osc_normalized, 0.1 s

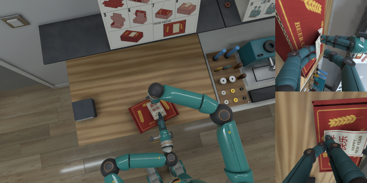R 602 -105 109, -1 0 -100, -100 -1 1, 0, tips 0 16 142, 12 19 157, -12 19 157. L 492 -96 122, 89 -25 -37, 38 -1 92, 18, tips 0 17 145, 12 -17 147, -12 -19 146. Base. Camera 496 38 1193, 16 -8 -98, -43 -90 0

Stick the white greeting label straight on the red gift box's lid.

[0.000, 0.000, 0.000, 0.000, 0.000, 0.000, 1.00, 0.000, 0.000, 0.000, 0.000, 0.000, 0.000, 0.000, 0.000, 0.000, 0.000, 0.000, 0.000, 0.000, 0.000, 0.000, 0.72, 0.000, 0.004, 0.007, 0.000, 0.000, 0.000, 0.000, 0.000, 0.000, 0.000, 0.000, 0.000]
